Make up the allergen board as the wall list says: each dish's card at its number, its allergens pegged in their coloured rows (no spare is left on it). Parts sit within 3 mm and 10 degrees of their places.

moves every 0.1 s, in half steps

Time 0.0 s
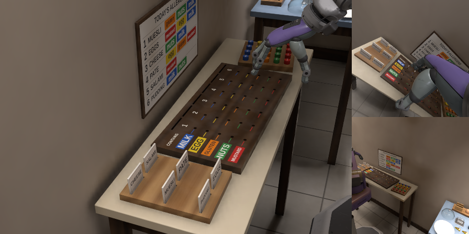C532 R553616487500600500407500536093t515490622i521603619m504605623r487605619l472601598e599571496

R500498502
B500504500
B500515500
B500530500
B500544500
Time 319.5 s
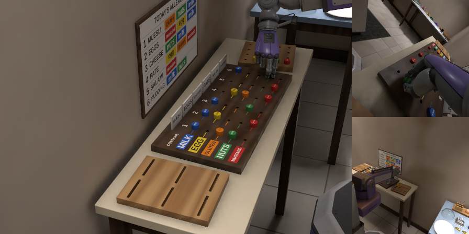C532 R569671595499600501490501400013t515531622i524559622m506559624r492529564l483531556e592615616

hold
R500500502
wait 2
Rt501514496i499495499
hold
R502500500m500492496
Rt501514495
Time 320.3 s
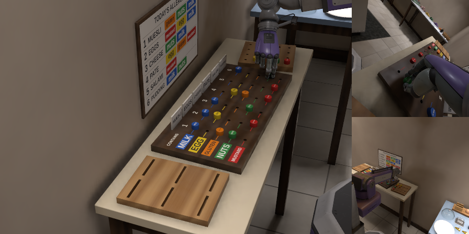C532 R569671595499600501490500400013t515531622i524559622m506559624r492529564l483531556e592615616

Rm500491496
hold
hold
hold
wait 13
R500498502t500513496m500493497l500500501
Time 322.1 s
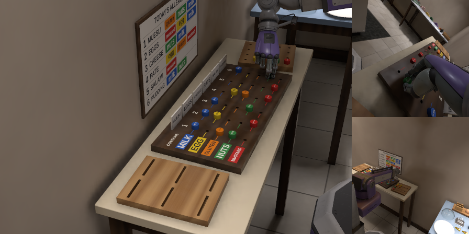C532 R570671595499600501490500400013t515531622i524559622m506559623r492529564l483531556e592615616

Rt500506499i499498500m500497499r500500499
Rt500499500i500501500m499500500r501500500l501500500
Rm500501500r501500500l501500500
Ri500501500r499500500
R502498501t500500499i500501500m500501499r499500500
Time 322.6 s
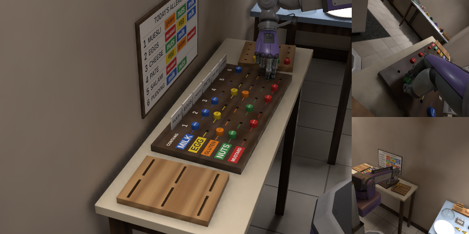C532 R569671595499600501490500400017t515529623i524561623m506561624r493529564l483531556e592615616

R502492501t500498499i500502500m500502499
R502484501t500495499i500507500m500507499r500500502l500500502
R502460501t500493500i500509500m500510500r500501507l500500505
R503436505t500491500i500511500m500511500r500501506l500501510
R509408520t500490500i500511500m500511500l500500506
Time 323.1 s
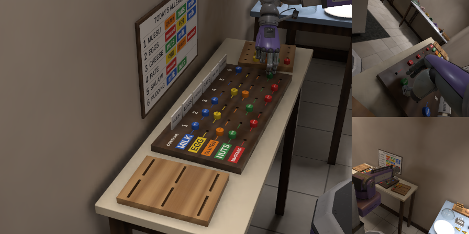C532 R570665595499600501490501400033t515523622i524570623m506571623r492529570l483531561e593609616

R517394537t500490500i500511500m500511500r499501503l500501505
R527398559t500489500i500511500m500511500r499501503
R534414574500500498500i500508500
R539442585t500497500r500501503l500501502
R540468587r500501503l500501502
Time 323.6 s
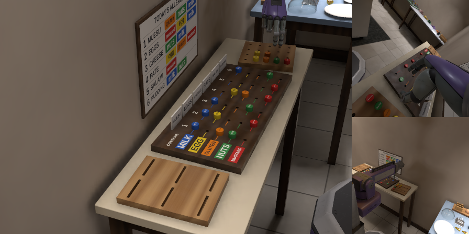C532 R575645607499600500490500400059t515510622i524584623m506584623r491531574l482532566e598593627

R538486588l500501502
R537496586r500500502l500500504
R535498578
R531500567r500500501
R522500548
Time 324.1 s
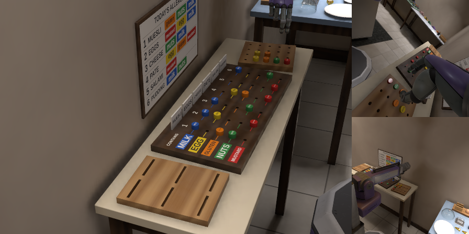C532 R584642627499600500490500400059t515510622i524585623m506585623r491531578l482532570e605591642

R514500532
R508500517
hold
hold
hold
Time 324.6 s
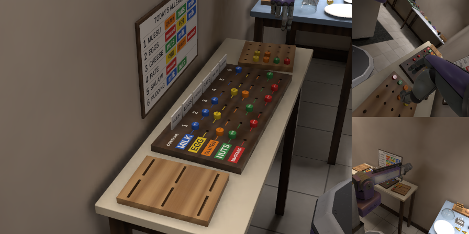C532 R586642632500600500490500400059t515510622i524585623m506585623r491531578l482532570e606591646

hold
hold
hold
hold
hold
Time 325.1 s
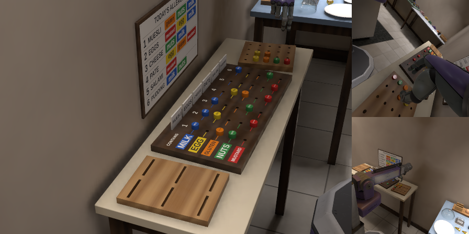C532 R586642632500600501490500400059t515510622i524585623m506585623r491531578l482532570e606591646

done
